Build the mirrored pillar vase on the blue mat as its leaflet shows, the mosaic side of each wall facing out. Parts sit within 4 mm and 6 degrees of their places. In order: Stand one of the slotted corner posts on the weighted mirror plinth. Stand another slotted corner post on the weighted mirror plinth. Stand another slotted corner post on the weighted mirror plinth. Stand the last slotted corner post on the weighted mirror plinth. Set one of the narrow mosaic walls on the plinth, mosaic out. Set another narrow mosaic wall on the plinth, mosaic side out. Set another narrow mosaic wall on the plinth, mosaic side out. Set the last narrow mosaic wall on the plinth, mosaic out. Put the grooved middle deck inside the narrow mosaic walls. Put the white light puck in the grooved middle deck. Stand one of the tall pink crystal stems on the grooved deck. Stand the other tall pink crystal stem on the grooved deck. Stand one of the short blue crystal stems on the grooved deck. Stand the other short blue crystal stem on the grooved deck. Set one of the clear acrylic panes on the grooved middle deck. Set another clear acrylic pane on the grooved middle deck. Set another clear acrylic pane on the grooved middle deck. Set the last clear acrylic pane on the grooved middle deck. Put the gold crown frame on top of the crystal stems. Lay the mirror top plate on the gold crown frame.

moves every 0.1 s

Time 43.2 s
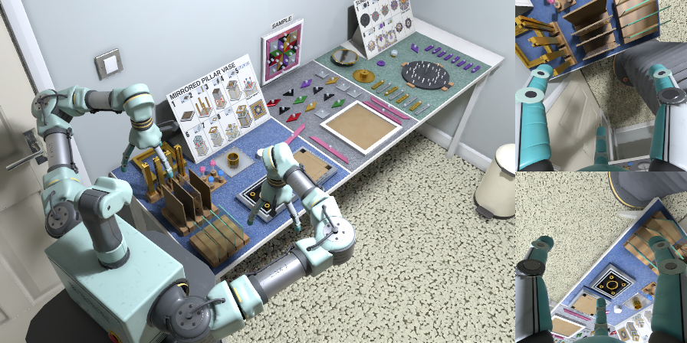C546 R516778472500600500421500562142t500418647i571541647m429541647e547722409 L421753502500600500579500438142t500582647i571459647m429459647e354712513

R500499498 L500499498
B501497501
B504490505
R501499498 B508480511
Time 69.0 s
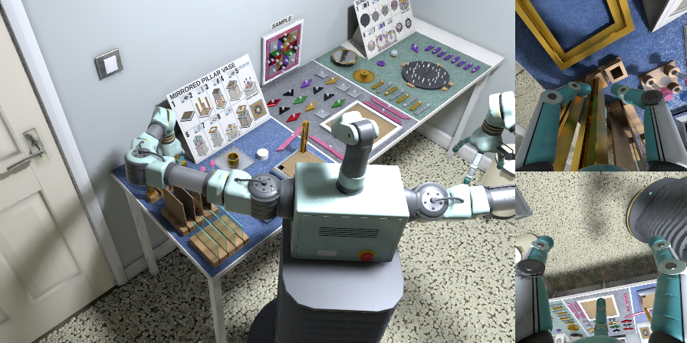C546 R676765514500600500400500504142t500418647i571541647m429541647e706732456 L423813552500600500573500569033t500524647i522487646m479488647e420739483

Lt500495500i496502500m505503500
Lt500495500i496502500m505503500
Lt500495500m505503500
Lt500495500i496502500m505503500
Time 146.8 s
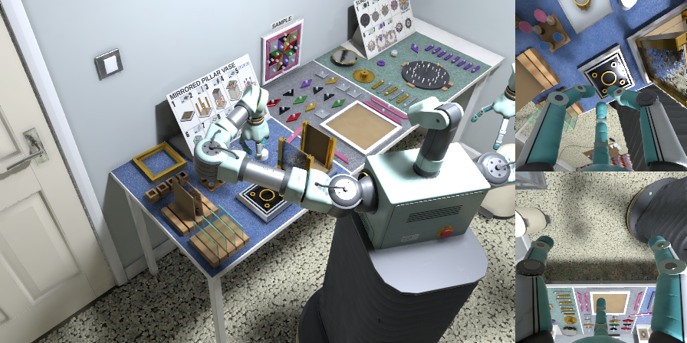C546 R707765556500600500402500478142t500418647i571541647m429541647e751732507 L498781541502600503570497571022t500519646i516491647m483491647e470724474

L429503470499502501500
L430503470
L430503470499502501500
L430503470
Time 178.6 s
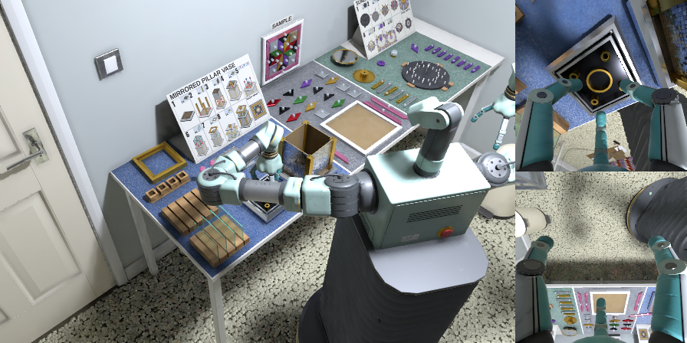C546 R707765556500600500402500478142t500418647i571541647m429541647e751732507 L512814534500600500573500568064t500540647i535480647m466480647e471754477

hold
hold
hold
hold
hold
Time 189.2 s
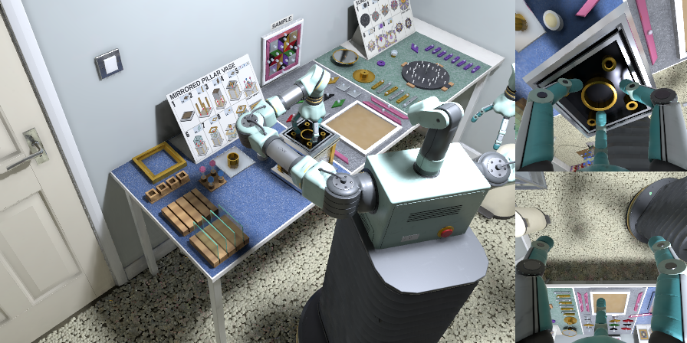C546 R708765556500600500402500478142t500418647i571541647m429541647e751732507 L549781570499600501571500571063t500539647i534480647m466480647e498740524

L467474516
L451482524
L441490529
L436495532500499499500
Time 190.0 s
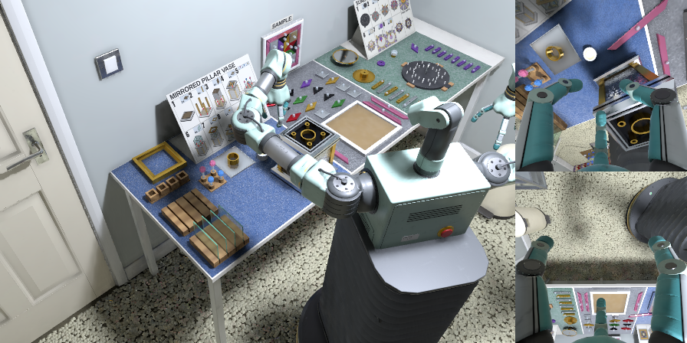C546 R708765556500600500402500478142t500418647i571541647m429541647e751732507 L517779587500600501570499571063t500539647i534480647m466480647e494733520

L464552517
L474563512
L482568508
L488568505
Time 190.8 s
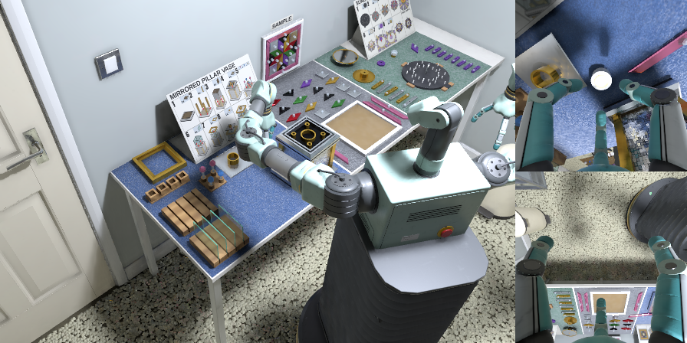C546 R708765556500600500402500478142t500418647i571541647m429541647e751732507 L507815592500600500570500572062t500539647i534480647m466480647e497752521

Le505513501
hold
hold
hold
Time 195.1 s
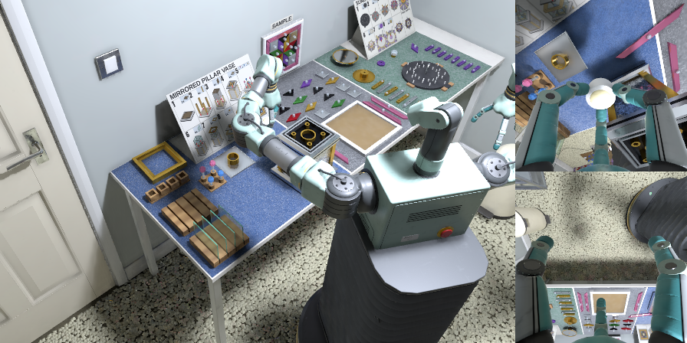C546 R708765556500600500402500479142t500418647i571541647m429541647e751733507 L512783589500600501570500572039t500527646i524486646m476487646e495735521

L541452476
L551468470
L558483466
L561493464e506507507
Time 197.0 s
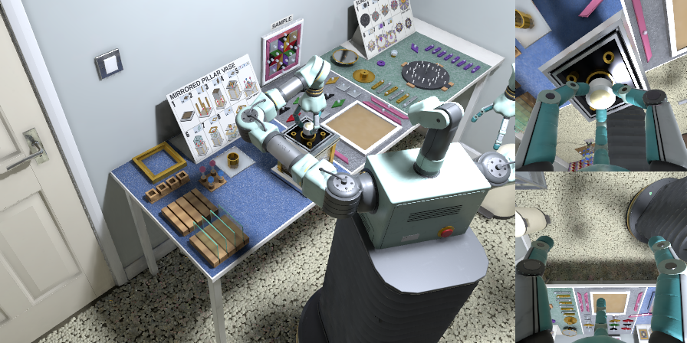C546 R708765556500600500402500478142t500418647i571541647m429541647e751732507 L549774569500600500570500572039t500527646i524486646m476487646e498734524

L499514499
L499516499
L499516499
L499512499
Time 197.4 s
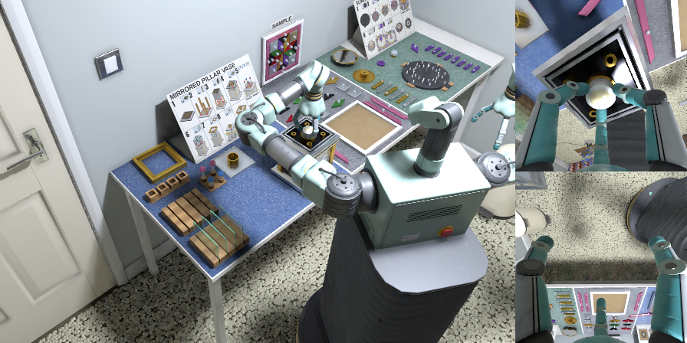C546 R708765556500600500402500478142t500418647i571541647m429541647e751732507 L548779569500600500570500572039t500527646i524486646m476487646e498738524

hold
hold
hold
hold
Lt500492497i490506496m510505496
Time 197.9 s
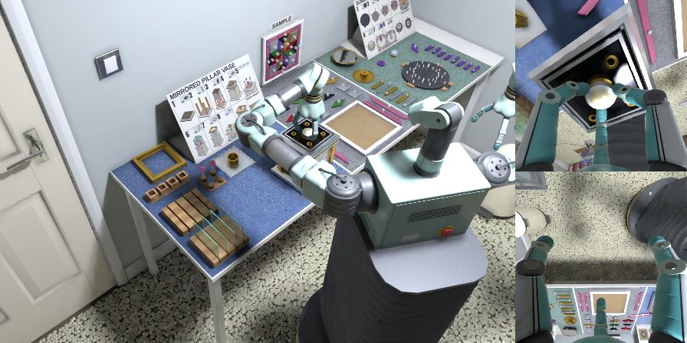C546 R708765556500600500402500478142t500418647i571541647m429541647e751732507 L548781569500600500570500572039t500527646i524486646m476487646e497739523

L499500498t500499500i499500500m501500500
Lt500502500i501499500m499499500
Lt500503500i502499500m498499500
Lt500503500i503498500m496498500
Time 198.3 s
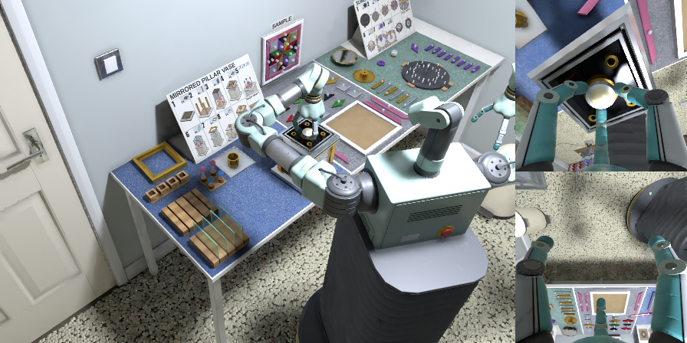C546 R708765556500600500402500479142t500418647i571541647m429541647e751732507 L548781569500600500570500572044t500530646i527485646m475486646e497739523

Lt500503500
Lm495497501
Lt500502500
Lt500502500
Li501499500
L500493499
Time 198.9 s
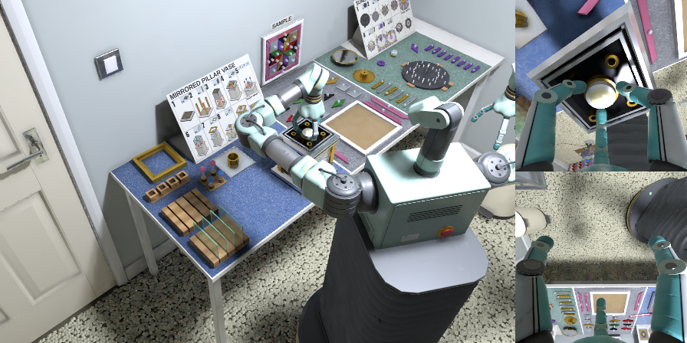C546 R708765556500600500402500478142t500418647i571541647m429541647e751732507 L548781569500600500570500572051t500534646i529483646m470483647e497739523

L500482499
L492473499
L477467498
L458472497500501500500e481481481
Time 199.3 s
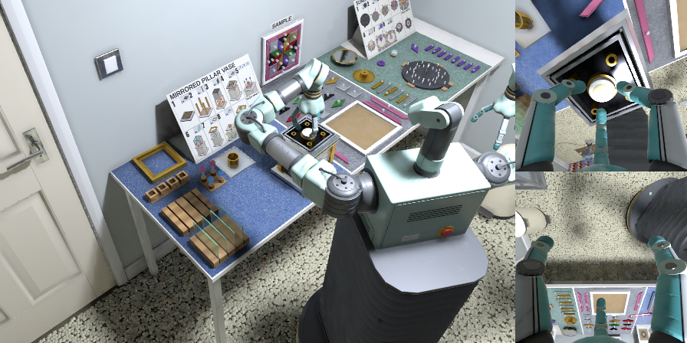C546 R708765556500600500402500478142t500418647i571541647m429541647e751732507 L547775569500600500570500572052t500534646i530483646m470483647e497735523

L442481496
L432492495
L427499495500501500500
L426503495
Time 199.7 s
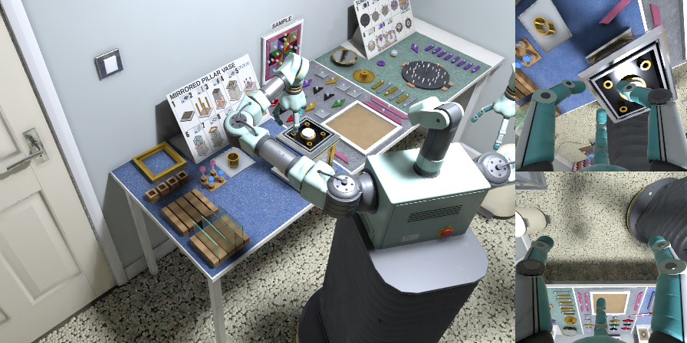C546 R708765556500600500402500478142t500418647i571541647m429541647e751732507 L528771568500600500570500571052t500534646i530483646m470483647e488731513

L426506495
L427512495500501500500
L428518495
L431526496501501501500
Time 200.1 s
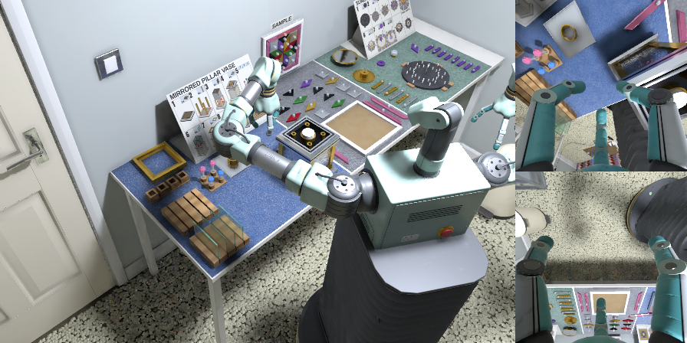C546 R708765556500600500402500478142t500418647i571541647m429541647e751732507 L507774567500600500571500570052t500534646i530483646m470483647e481731503

L434533496501501501500e487519480
L437538496
L438541496500501500500
L439541496
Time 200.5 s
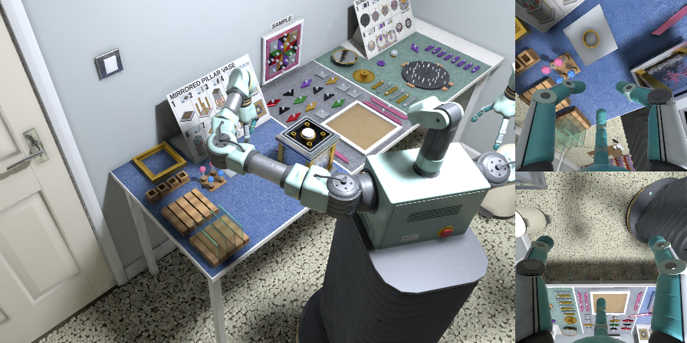C546 R707765556500600500402500478142t500418647i571541647m429541647e751732507 L487785566500600500572500570052t500534646i530483646m470483647e477736497

L439542496500502500500
L440541496
L442541496
L451537496501501501500
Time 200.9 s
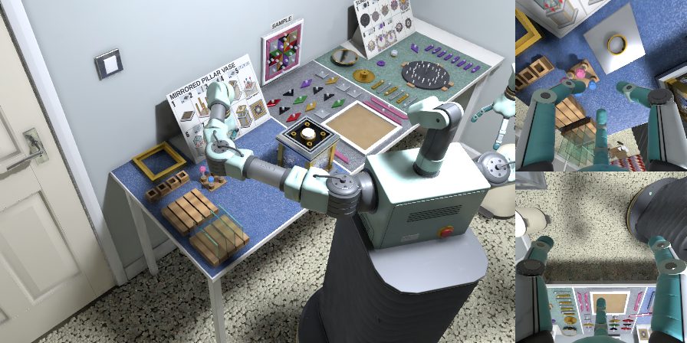C546 R707765556500600500402500478142t500418647i571541647m429541647e751732507 L469798566501600500573499568052t500534646i530483646m470483647e476741495

L463533497
L477524497
L488514498
hold
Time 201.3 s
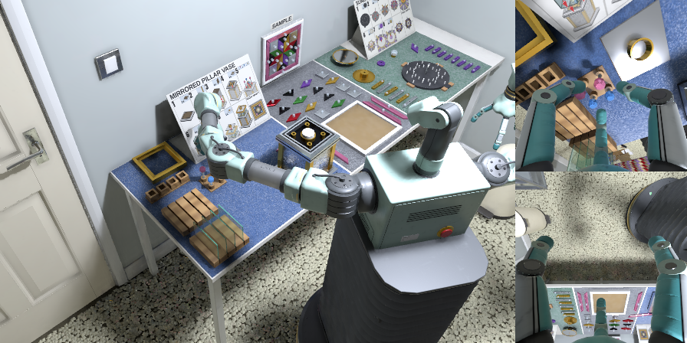C546 R707765556500600500402500478142t500418647i571541647m429541647e751732507 L459807565500600501573499568052t500534646i530483646m470483647e477745496

hold
hold
L500499499
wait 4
L501498499
hold
hold
L501499499
hold
hold
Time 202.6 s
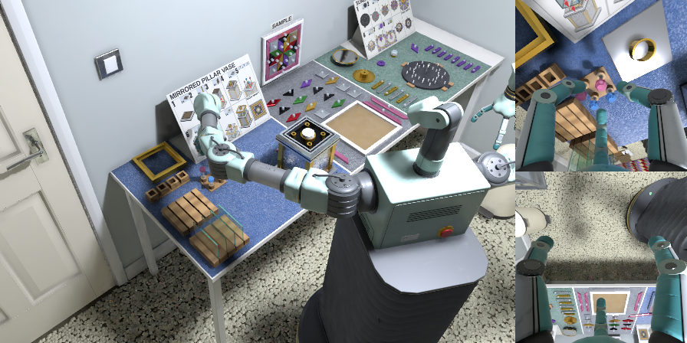C546 R707765556500600500402500478142t500418647i571541647m429541647e751732507 L459807565500600501573500568052t500534646i530483646m470483647e477746496

hold
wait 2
L501509499t500495500i496503500m505502500
L501520499499500500500
L501527499m505502500
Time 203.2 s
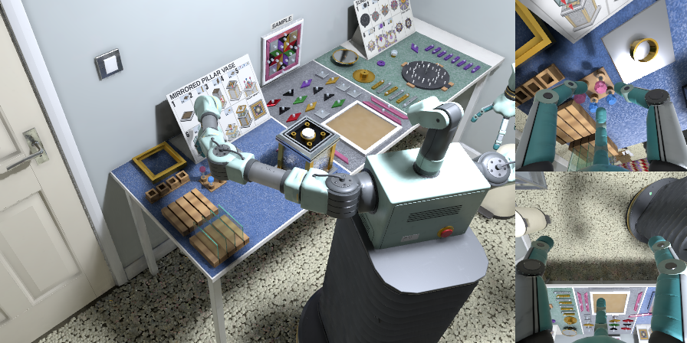C546 R707765556500600500402500478142t500418647i571541647m429541647e751732507 L459811565500600500573500568045t500530646i527485646m474485647e477747496

L501527499t500495500i496502500m504503500
L501519499i496502500m504502500
Lt500499500i499500500m501501500
Lt500495499i493504498m507504498
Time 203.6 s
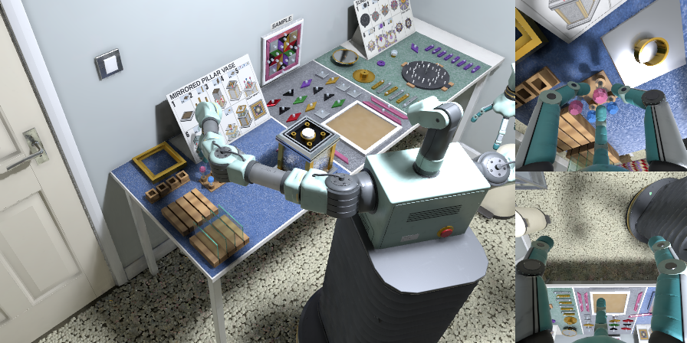C546 R707765556500600500402500478142t500418647i571541647m429541647e751732507 L459817565500600500573500568037t500526646i524486646m477487647e478750497

Lt500499500i498501500m501501500
Lt500495499i494504498m506504498
Lt500501501i501499501m498499501
Lt500497501i498501501m502501501
Lt500497501i498501501m502501501
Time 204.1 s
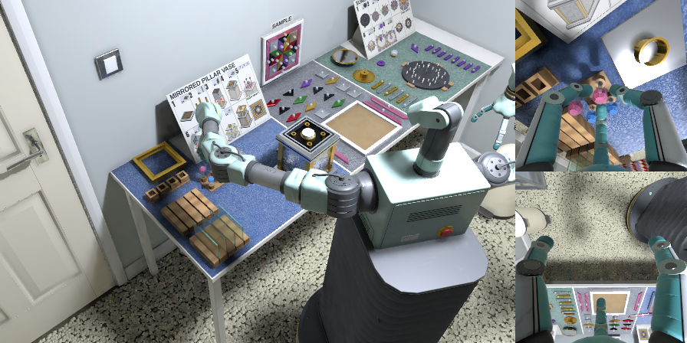C546 R707765556500600500402500478142t500418647i571541647m429541647e751732507 L459817565500600500573500568030t500523647i520488646m480489646e478750497

Lt500495500m504502500
Lt500494500i496503500m505503500
Lt500494500i496502500m504502500
Lt500495500i496502500m504502500
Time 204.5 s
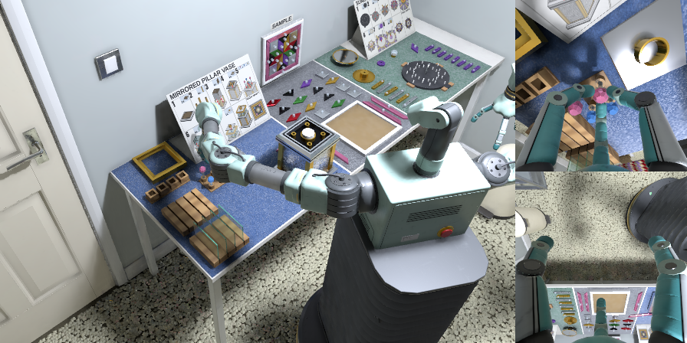C546 R707765556500600500402500478142t500418647i571541647m429541647e751732507 L459817565500600500573500568021t500517647i517490647m484491647e478750497

Lt500498498i497502498m503502498
Lt500495497i493505496m508505496
L500497498t500494496i492506495m509506495
L500488498i492505496m508505496
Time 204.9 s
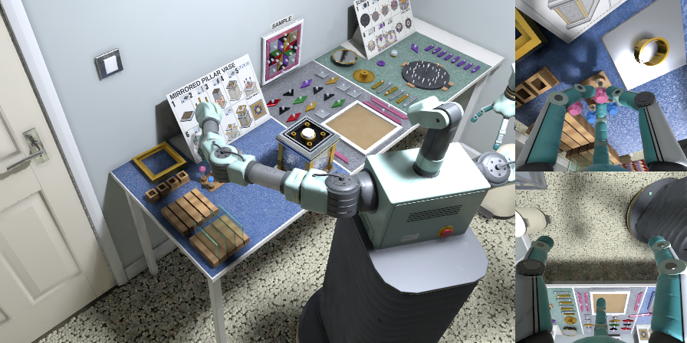C546 R707765556500600500402500478142t500418647i571541647m429541647e751732507 L459817565500600500573500568019t500517647i516491646m485491647e478750497

L501475499i492504496
L505458500
L511445501
L525441503
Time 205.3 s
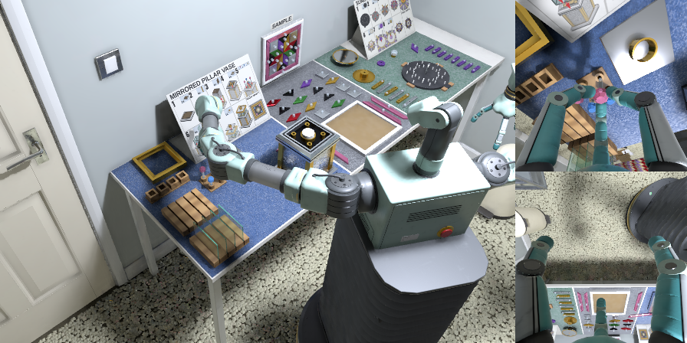C546 R707765556500600500402500478142t500418647i571541647m429541647e751732507 L460807565500600500573500568019t500517646i516491646m485492646e477745496

L538443506
L550449508500499500500
L557452509
L560454510e508484515
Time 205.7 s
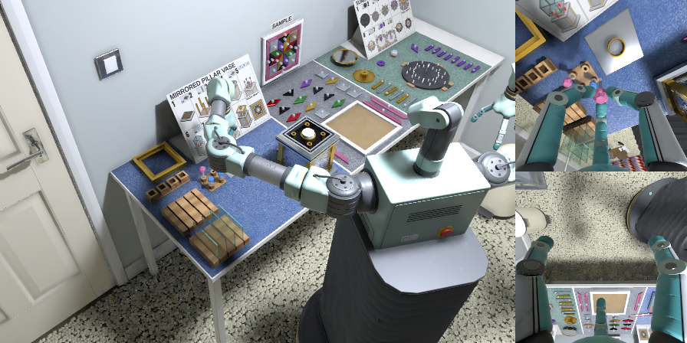C546 R707765556500600500402500478142t500418647i571541647m429541647e751732507 L471793567500600500573500568019t500517646i516491646m485492646e477738497

L561455510500499500500
L561455510
L561455510500499500500
L561455510
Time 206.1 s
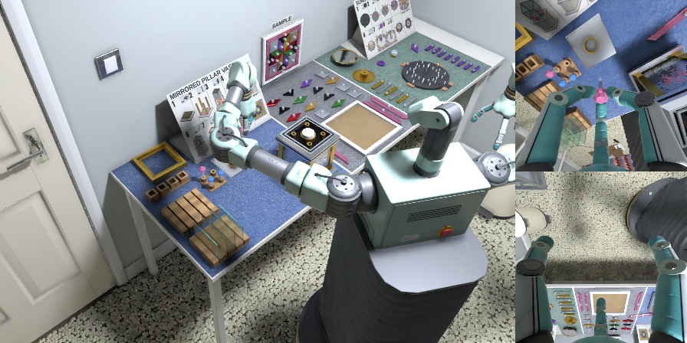C546 R707765556500600500402500478142t500418647i571541647m429541647e751732507 L491778571499600501572500569019t500517646i516491646m485492646e480732502

L561456509500498499500
L562457510
L563459510
L565465511500499500500
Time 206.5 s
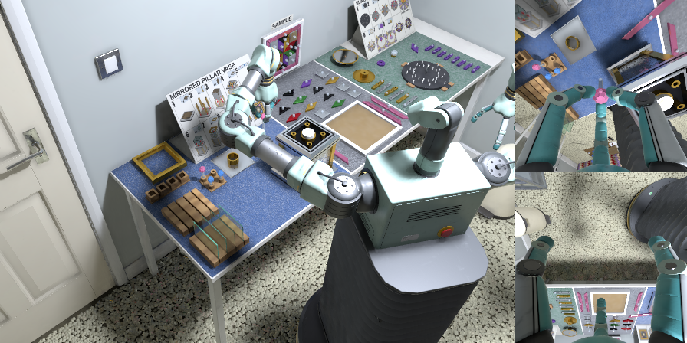C546 R708765556500600500402500478142t500418647i571541647m429541647e751732507 L510765575500600501571500570019t500517646i516491646m485492646e486725510

L568472511
L570480512500499500500e538492538
L572485512e540492536
L570491512e540493533
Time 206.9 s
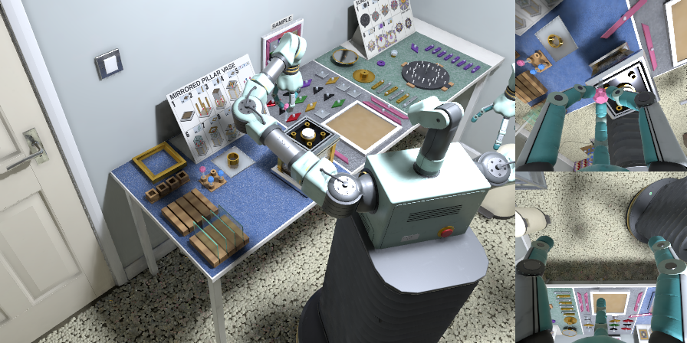C546 R708765556500600500402500478142t500418647i571541647m429541647e751732507 L531758579499600500571500571019t500517646i516491646m485492646e497720521

L565497511500499499500
L548507507
L529515504i493505497m508505496
L512516501
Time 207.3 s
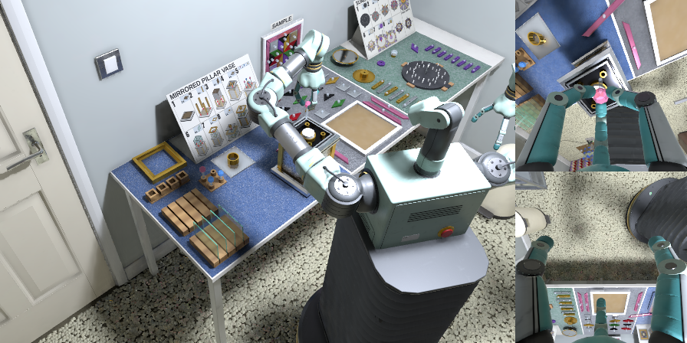C546 R708765556500600500402500479142t500418647i571541647m429541647e751732507 L548759582500600500570500571019t500517646i516491646m485492646e506720528

hold
hold
hold
hold
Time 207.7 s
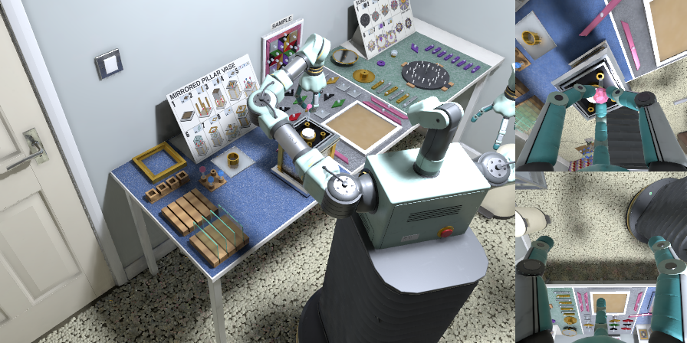C546 R707765556500600500402500478142t500418647i571541647m429541647e751732507 L549762582500600500570500572019t500517646i516491646m486492646e506722529

hold
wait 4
L498499498
hold
hold
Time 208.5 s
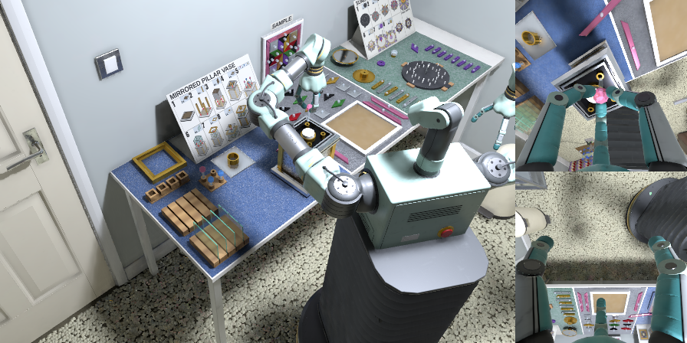C546 R708765556500600500402500478142t500418647i571541647m429541647e751732507 L549762582500600500570500571019t500517646i516491646m486492646e506722529

hold
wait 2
Lt500494498m507506496
hold
hold
